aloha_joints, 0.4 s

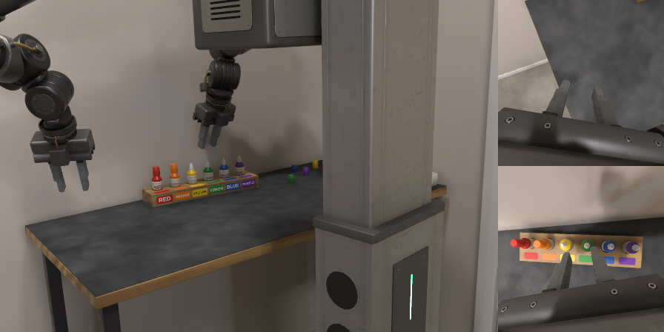R joints 78 26 -109 95 -55 -35 152, 576 -181 149, 41 1 -91, 3 -100 0, 32. L joints 53 55 -80 116 -55 -32 95, 450 274 148, 29 -24 -93, -63 -78 0, 38. Torso joints 870. Base. Camera -593 719 425, 72 -65 -23, -68 -74 -4
[0.921, 0.963, -1.388, 2.025, -0.963, -0.552, 1.658, 0.34, 1.358, 0.452, -1.904, 1.657, -0.960, -0.604, 2.648, 0.29, 0.870, 0.000, 0.000, 0.000]

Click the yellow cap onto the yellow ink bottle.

[0.920, 0.962, -1.388, 2.024, -0.961, -0.553, 1.656, 0.34, 1.348, 0.598, -1.911, 1.706, -0.894, -0.599, 2.546, 0.29, 0.871, 0.000, 0.000, 0.000]
